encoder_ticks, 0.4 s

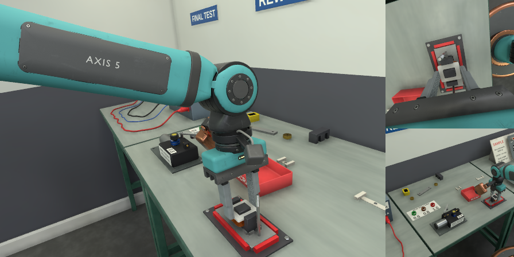R joints 19 -18 128 -6 69 -92, 427 -149 48, -2 -10 -99, -97 24 0, 48. Camera 129 -408 357, 58 74 -34, 75 -65 -12
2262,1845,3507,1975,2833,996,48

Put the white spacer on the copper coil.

2262,1845,3507,1975,2834,996,61
